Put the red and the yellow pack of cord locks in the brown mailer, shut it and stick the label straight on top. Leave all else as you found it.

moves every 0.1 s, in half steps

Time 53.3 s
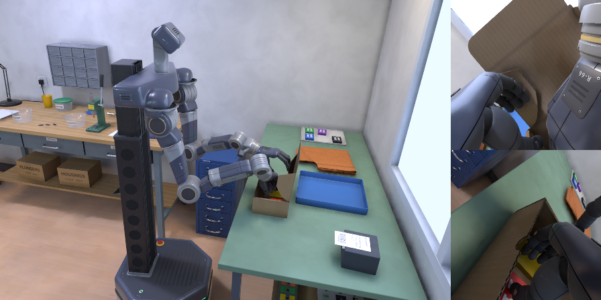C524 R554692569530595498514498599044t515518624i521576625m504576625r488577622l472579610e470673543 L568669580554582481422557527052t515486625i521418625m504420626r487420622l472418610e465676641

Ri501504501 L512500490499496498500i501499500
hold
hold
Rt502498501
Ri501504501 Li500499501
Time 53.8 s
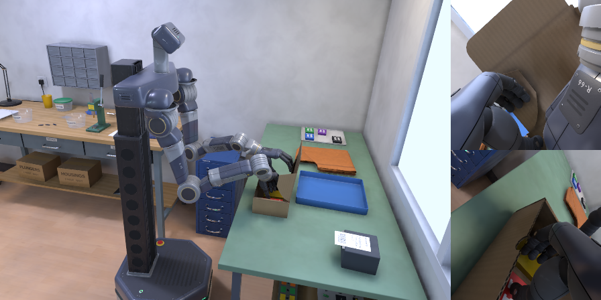C524 R554692569530595498514497599043t515518624i521576625m504576625r488577622l472579610e470673543 L570669579555582482422558525052t515486625i522418625m504420626r487420622l472418610e466675640

L502500499
L503502501i499500500
hold
hold
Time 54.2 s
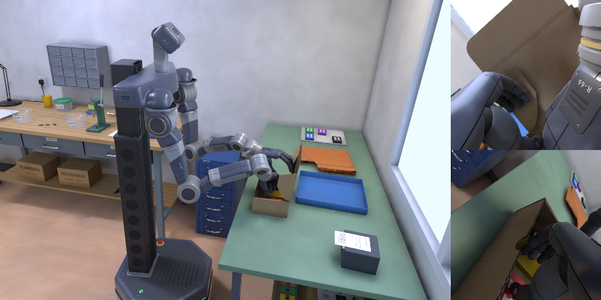C524 R554691569530595498514498599043t515518625i521576626m504576625r488577622l472579610e470673543 L570669579555582482422558525052t515486625i521419626m504420626r487420622l472418610e467675640

Rt503497500
hold
L495500508501506502500t500499500i500501500m500501500r500501500l501501500
L487500525501518502500
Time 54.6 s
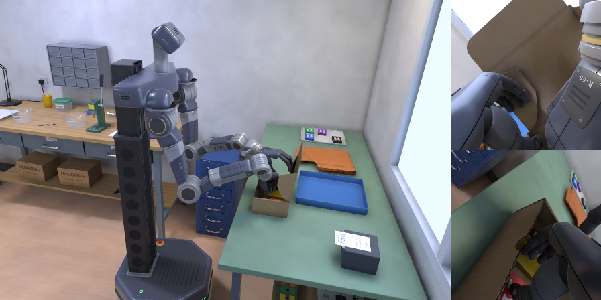C524 R554691569530595498514497599044t515517625i521576626m504576625r488577622l472579610e470673543 L569669580554582480423557528051t515486625i521420625m504420626r487420622l472418609e466675640

L479498537502528503500t500497500r500502500l500502500
Rt502498500 L471496540502532503500t500493499i500503499m500502499
L465494534503534505500t501488498i500505499m500504499r500502500
L460492523505534508500t501487498i500507499m500505499l500501500
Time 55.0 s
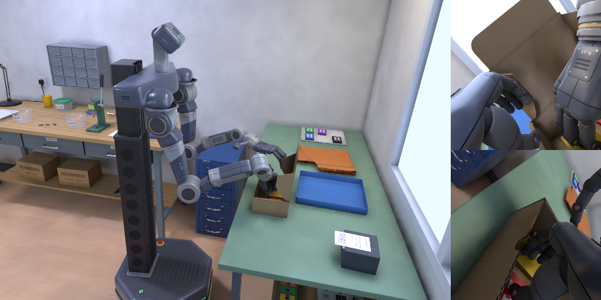C524 R554691569530595498514498599045t516516624i521576626m504576625r488577622l472579610e470673543 L563668587546584471429554545041t515479624i521424625m504423625r487422622l472420610e462677647

Rt501499500i501504500 L459490514506534510500t500504501i500500501m500501501
L459488510508532509500m500499501
L466478503506520506500t499507501i500498500m500500501r500502500l500502500
Rt501499500 L480462491502504503500m500501500
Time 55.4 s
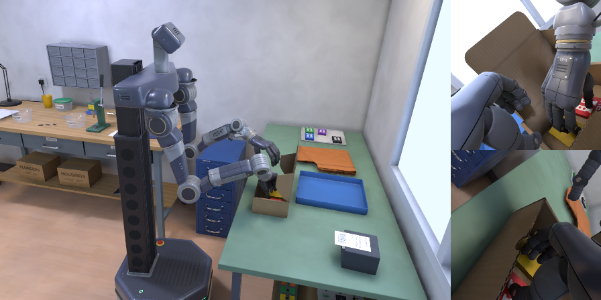C524 R554692569530595498514498599045t515516624i521577625m504576625r488577622l472579610e470673543 L554664589534588467438548562042t515482624i521425625m504424626r487423622l472422609e464677648

L490446478498488501500t500497500i500502500r500503500l500503500
Rt501500500 L500432467496474498500t500492499i500504500m500502499e528490466
L507426462497466495500t500499500i500499501m500501500r500503499l500503500
Rt501500501 L511424462497464495500t500496500i500501500m500503500
